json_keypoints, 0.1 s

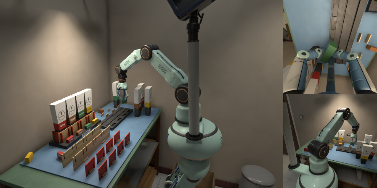R 525 -261 186, -6 0 -100, 90 -43 -6, 14, tips 0 -22 146, 7 9 142, -7 9 142. Base. Camera -99 1122 693, 31 -91 -29, -95 -32 1
{"arm": {"points": [531.8, -261.8, 305.4, 509.4, -254.1, 186.5, 539.8, -268.5, 184.7], "thumb": [0.0, -21.6, 146.3], "index": [6.7, 9.2, 142.1], "middle": [-7.1, 9.2, 141.9]}, "base": [0.0, 0.0, 0.000]}

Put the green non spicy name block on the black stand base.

{"arm": {"points": [538.3, -274.8, 276.4, 521.5, -272.6, 157.2, 541.0, -277.0, 156.0], "thumb": [0.0, -6.6, 139.3], "index": [0.4, 0.0, 136.5], "middle": [-0.7, 0.0, 136.4]}, "base": [0.1, 0.0, 0.000]}
